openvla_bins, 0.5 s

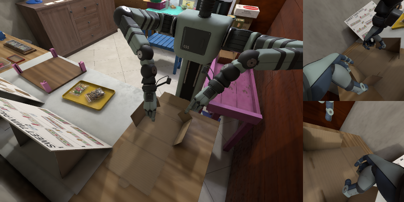R 14 67 656, 13 73 67, -10 68 -73, 29, tips 13 11 91, 13 68 92, 5 36 62, -8 34 56. L 169 28 615, -36 61 70, 63 -40 67, 48, tips 12 2 104, 13 -80 104, 5 -37 62, -8 -34 56. Base. Camera 1380, 3 -69 -73

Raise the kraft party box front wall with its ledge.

125 128 118 129 82 94 91 128 128 128 128 128 128 128 128 128 128 128 128 139 120 132 106 141 192 152 128 128 128 128 128 128 128 128 128 128 128 128 128 128 128
